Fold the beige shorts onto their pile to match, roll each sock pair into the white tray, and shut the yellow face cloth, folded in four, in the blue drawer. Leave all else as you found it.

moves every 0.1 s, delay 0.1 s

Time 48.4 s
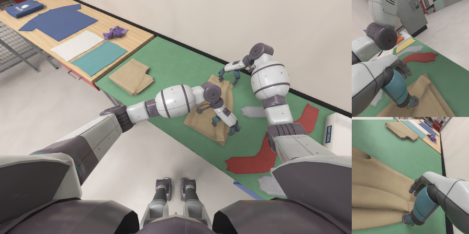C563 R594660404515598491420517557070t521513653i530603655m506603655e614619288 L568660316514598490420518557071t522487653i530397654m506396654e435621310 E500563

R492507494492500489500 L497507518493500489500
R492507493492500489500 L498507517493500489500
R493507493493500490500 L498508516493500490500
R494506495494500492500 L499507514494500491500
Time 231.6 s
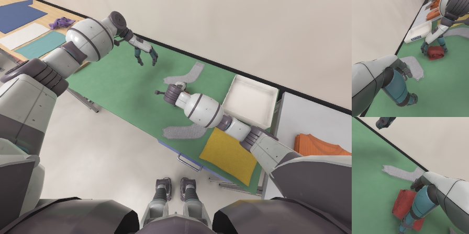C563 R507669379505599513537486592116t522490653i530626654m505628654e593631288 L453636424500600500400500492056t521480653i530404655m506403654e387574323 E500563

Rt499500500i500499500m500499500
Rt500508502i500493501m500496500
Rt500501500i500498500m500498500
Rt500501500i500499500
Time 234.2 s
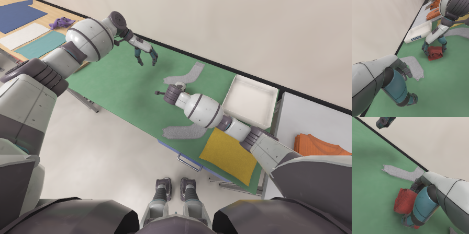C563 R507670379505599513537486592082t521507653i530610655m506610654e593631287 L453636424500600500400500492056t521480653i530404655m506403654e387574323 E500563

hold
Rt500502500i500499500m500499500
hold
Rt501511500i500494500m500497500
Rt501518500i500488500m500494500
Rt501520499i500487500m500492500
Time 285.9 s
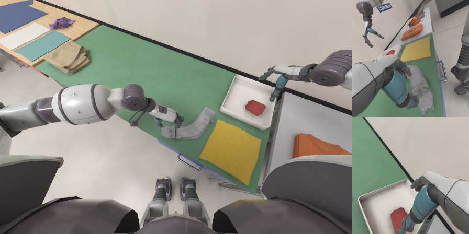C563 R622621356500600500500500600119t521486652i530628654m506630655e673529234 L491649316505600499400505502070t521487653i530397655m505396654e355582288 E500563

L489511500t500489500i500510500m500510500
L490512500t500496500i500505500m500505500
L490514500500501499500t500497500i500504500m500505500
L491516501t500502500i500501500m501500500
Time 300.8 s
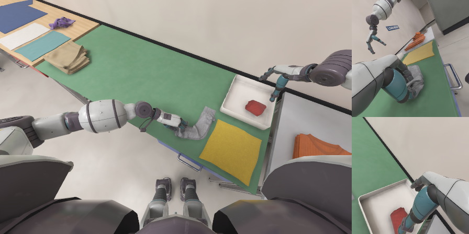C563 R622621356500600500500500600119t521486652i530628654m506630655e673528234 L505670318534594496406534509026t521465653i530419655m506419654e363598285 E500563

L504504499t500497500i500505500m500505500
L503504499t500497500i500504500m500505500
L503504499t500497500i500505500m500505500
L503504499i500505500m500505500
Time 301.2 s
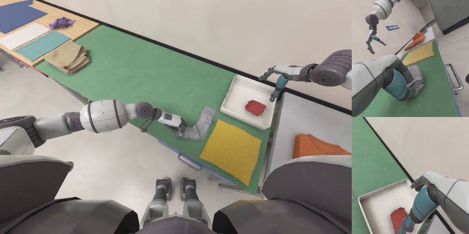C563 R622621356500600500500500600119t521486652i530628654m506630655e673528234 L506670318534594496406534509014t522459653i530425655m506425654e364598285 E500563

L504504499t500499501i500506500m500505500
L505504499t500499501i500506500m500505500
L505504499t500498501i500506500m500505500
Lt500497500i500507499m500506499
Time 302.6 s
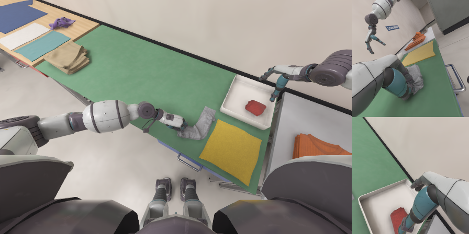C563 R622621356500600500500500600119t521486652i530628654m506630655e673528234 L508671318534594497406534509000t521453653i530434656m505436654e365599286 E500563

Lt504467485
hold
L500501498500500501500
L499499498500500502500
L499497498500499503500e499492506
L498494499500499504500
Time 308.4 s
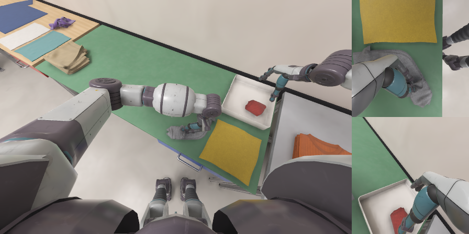C563 R622621356500600500500500600119t521486652i530628654m506630655e673528234 L515668316422562497438422498000t522452653i531435656m505439653e431598329 E500563

L498498500t500505500i499489500m500487501
Lt499500501i498498499m500495502
L499498500t499505501i499497499m500495501
L499498500t500504501i500498500m500497501
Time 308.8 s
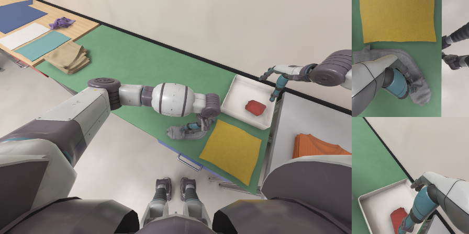C563 R622621356500600500500500600119t521486652i530628654m506630655e673528234 L514667316422562497438421498005t522454653i530428655m506429654e430598329 E500563

L498498500t500507500i500494500m500494500
L498498500t500501500i500499500m500499500
L498498500t500503500i500497500m500497500
L499498500t500501500i500499500m500499500
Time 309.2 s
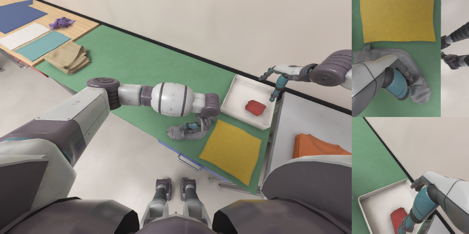C563 R622621356500600500500500600119t521486652i530628654m506630655e673528234 L514666316422562497438421498014t521459653i530425654m506425655e429597329 E500563

L499498500t500505500i500495500m500495500
L500497500t500501500i500499500m500499500
L510493501t500504500i500496500m500497500
L519488501t500506500i500494500m500494500
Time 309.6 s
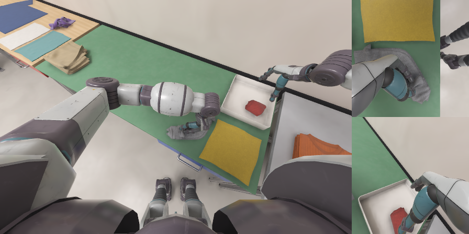C563 R622621356500600500500500600119t521486652i530628654m506630655e673528234 L513665316422562497438421498020t521462653i530422654m506422655e429597329 E500563

L517485501500500496500t500509500i500491500m500491500
L508484500500500491500t500508500i500492500m500492500
L499482500501500487500
L497481500501500485500
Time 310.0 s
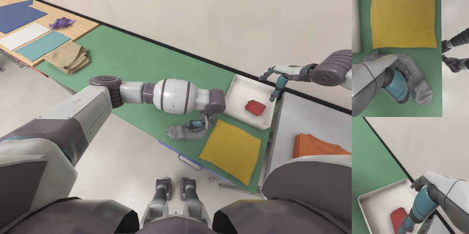C563 R622621356500600500500500600119t521486652i530628654m506630655e673528234 L519660316425566497434425498036t521470653i530414654m506414655e430596330 E500563

L496482500500500484500
L498484499500500483500e463497492
L498487500500500482500
L497490500500500482500
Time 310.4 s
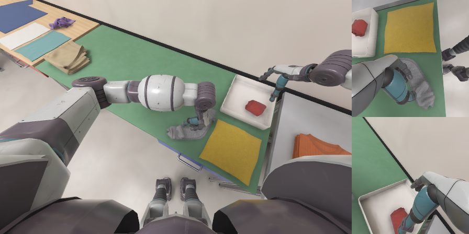C563 R622621356500600500500500600119t521486652i530628654m506630655e674528234 L520653316442582498418442497040t521472653i530412654m506412655e417595327 E500563

L494495500500500482500
L492498499500500482500
L489499500500500481500
L487500499500501481500
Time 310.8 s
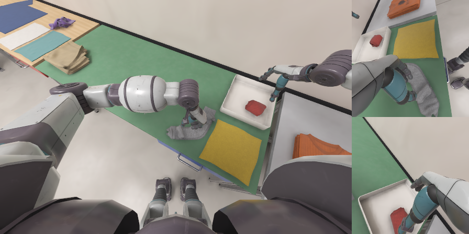C563 R622621356500600500500500600119t521486652i530628654m506630655e673528234 L519650316465594499406465497040t521472653i530412654m506412655e400596319 E500563

L483501499500501482500
L481501499500501482500
L478501499500501483500
L477502499500501483500
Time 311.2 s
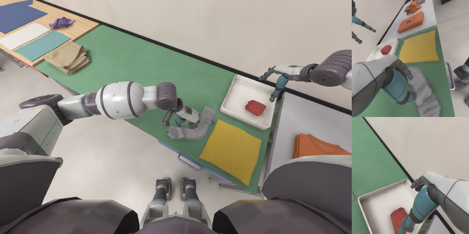C563 R622621356500600500500500600119t521486652i530628654m506630655e673528234 L513650316491600499400491499040t521472653i530412654m506412655e380597305 E500563

L476502499500501484500
L476502500500501485500
L477502499500501486500
L478503499499501488500
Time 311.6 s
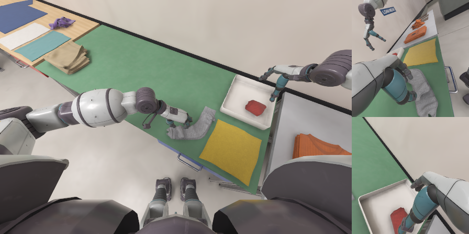C563 R622621356500600500500500600119t521486652i530628654m506630655e673528234 L505650316514599500401514501040t521472653i530412654m506412655e363593289 E500563

L480503500499501489500
L483502500500500491500e482487482
L490502500500500494500
hold
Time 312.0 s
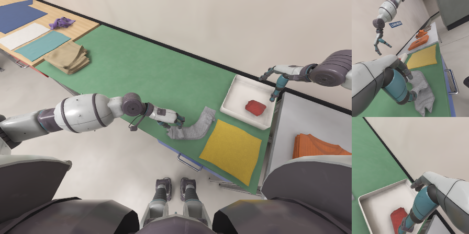C563 R622621356500600500500500600119t521486652i530628654m506630655e673528234 L497651315529596500404529502040t521472653i530412654m506412655e353587279 E500563

hold
hold
hold
L500501500500499499500t501497500i500501500m500502500
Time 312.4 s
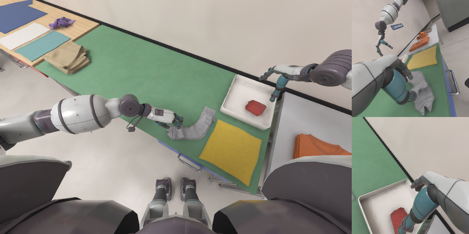C563 R622621356500600500500500600119t521486652i530628654m506630655e673528234 L496651315531595500405531502040t521472653i530412654m506412655e352586278 E500563

L501502499500498498500t501498500m500501500
L502503498500497497500t501492499i500504499m500503499
L502505498500497496500t500499500i500501500m500502500
L503507498500497495500m500501500
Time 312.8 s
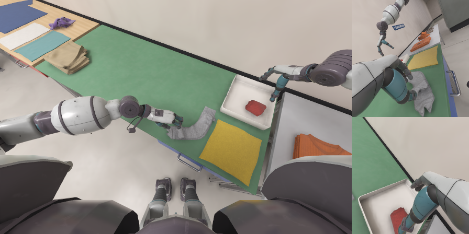C563 R622621356500600500500500600119t521486652i530628654m506630655e673528234 L497652315534594500406534500035t522469653i530413654m506413654e352587277 E500563

L504510498501496495500t500493498i500504499m500503499
L506512497501496495500t500501500i500500501m500501500
L507514496500496495500t500500501i500499500
L507514497500497495500t500495499i500504499m500502499
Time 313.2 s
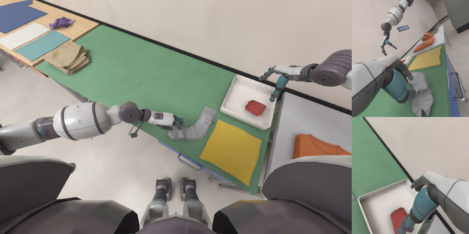C563 R622621356500600500500500600119t521486652i530628654m506630655e673528234 L499655314540592503409540495028t522464652i530416654m506416654e352590273 E500563

L507515498500497495500t500502500i500502500m500500501
L507516498501497496500m500499500
L507516499i500498501
L507515500
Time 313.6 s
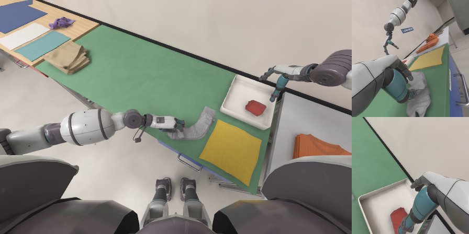C563 R622621356500600500500500600119t521486652i530628654m506630655e673528234 L502661313546589505412546491030t521466653i530417654m506416655e353595271 E500563

L508513501500500499500t500500501i500502500m500501500
L506510500t500498500m500500501
Lt501490498i500507498m500503499
L501501500t500497500i500502500m500502500
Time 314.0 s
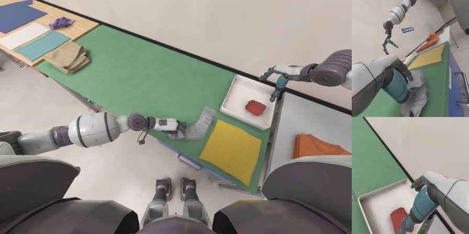C563 R622621356500600500500500600119t521486652i530628654m506630655e673528234 L505667313547588505412547491031t521468653i530417655m506416654e356599271 E500563

L501501500t500498500i500503500m500505500
L501502500t499500501i500502501
L501502501t500497500i500504500m500505500
L501502501i500504500m500505500
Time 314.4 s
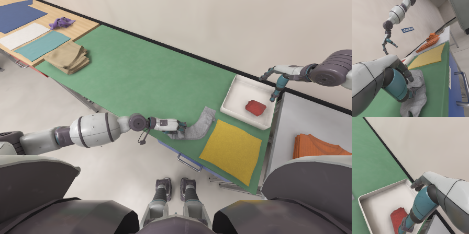C563 R622621356500600500500500600119t521486652i530628654m506630655e673528234 L506668313547588505412547491022t522463653i530422654m506420654e357600271 E500563

L501502500t500496500i500505500m500505500
L501502500i500504500m500505500
L501502500t500497500i500505500m500505500
L502502500t500496500i500505500m500505500
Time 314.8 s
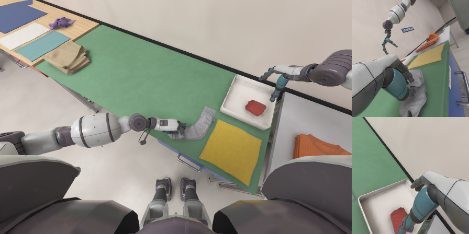C563 R622621356500600500500500600119t521486652i530628654m506630655e673528234 L506668314547588505412547491012t522459653i530427655m506426654e357601271 E500563

L502502500i500505500m500505500
L502501501t500496500i500505500m500505500
Lt500496500i500505500m500505500
Lt500496500i500506500m500505500
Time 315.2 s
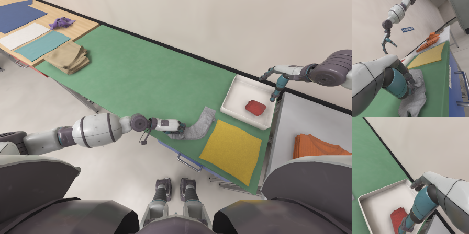C563 R622621356500600500500500600119t521486652i530628654m506630655e673528234 L507669314547588505412547491003t522456653i530433655m506433655e358601271 E500563

Lt500495500i500506499m500506500
Lt500493500
Lt500488497i499509497m500504498
Lt502474491i499518493m501509495
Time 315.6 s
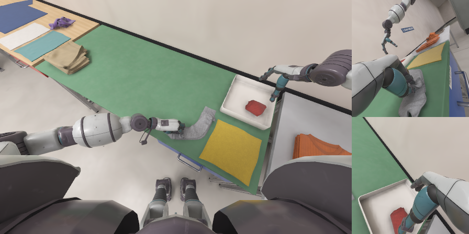C563 R622621356500600500500500600119t521486652i530628654m506630655e673528234 L507669314547588505412547491000t522455655i530435656m506438656e358601272 E500563

Lt504463484i498526488m501512493
Lt504462483i498527488m501512494
Lm502511494
hold
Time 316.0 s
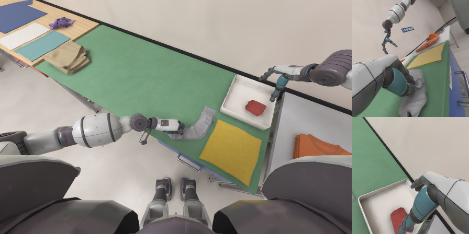C563 R622621356500600500500500600119t521486652i530628654m506630655e673528234 L507669314547588505412547491000t522454654i530436655m504441654e358601271 E500563

hold
hold
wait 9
L498498500500501501500
L496497500500501502500
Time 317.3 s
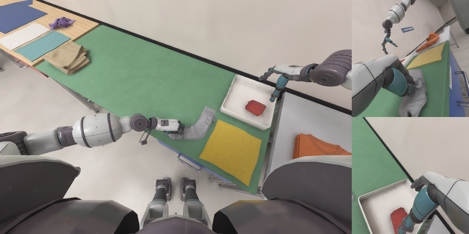C563 R622621356500600500500500600119t521486652i530628654m506630655e673528234 L507669314547588505412547491000t522454654i530436655m507440655e358601272 E500563

L495496501500502502500
L494496501500503502500
L493496501500503503500
L493496501499503503500
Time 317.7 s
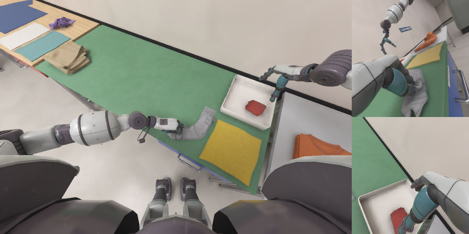C563 R622621356500600500500500600119t521486652i530628654m506630655e673528234 L504667314544590504411544494000t522454654i530436655m507440655e357599272 E500563

L493497501499503503500
L492498502500503503500
L492499501500503504500
L492499502500503504500
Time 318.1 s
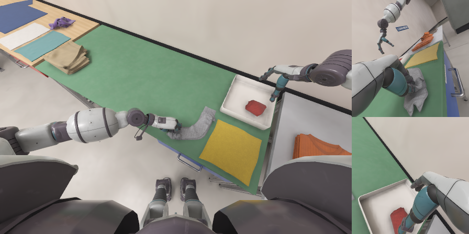C563 R622621356500600500500500600119t521486652i530628654m506630655e673528234 L501666314540592502409540497000t522454654i530436655m507440654e356597274 E500563

L492500501500503504500
L493500501500502503500
L494500501499502502500e498493504
L495500501499502502500
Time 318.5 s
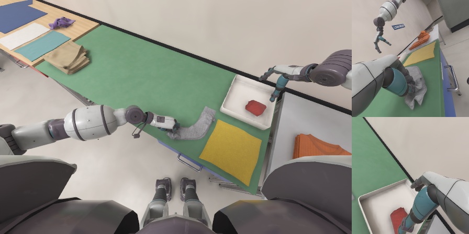C563 R622621356500600500500500600119t521486652i530628654m506630655e673528234 L498666315536593500407536500000t522454654i530436655m507440654e355594275 E500563

L497500501
hold
hold
hold
hold
